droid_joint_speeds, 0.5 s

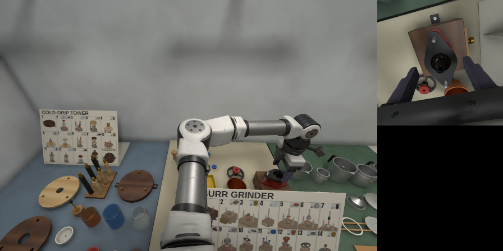R joints -8 94 93 88 86 87 8, 697 -335 937, 1 0 -100, -100 -2 -1, 76. Torso joints 670. Base. Camera 257 6 1476, 80 5 -60, 6 -100 0

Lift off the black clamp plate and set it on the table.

[0.00, -0.02, 0.03, 0.00, 0.03, -0.03, 0.02, 0.31, 0.000, 0.000, 0.000, 0.000]
